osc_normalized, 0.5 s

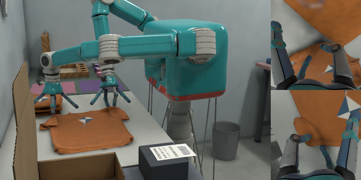R 320 -28 43, -1 43 -90, 36 -84 -41, 36, tips 0 -25 123, 95 0 110, 0 25 123, -96 0 109. L 569 -13 46, 4 0 -100, -7 -100 -1, 36, tips 0 24 123, 96 0 108, 0 -25 123, -96 0 108. Base. Camera 522 1218 484, -23 -93 -28, -97 24 0

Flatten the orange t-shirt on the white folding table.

[0.000, -0.210, 0.065, 0.000, 0.000, 0.000, 0.44, 0.000, 0.000, 0.000, 0.000, 0.000, 0.000, 0.000, 0.000, 0.000, 0.000, 0.000, 0.000, 0.004, -0.005, 0.155, 0.000, 0.000, 0.000, 0.43, 0.000, 0.000, 0.000, 0.000, 0.000, 0.000, 0.000, 0.000, 0.000, 0.000, 0.000, 0.000, 0.000, 0.000, 0.000]
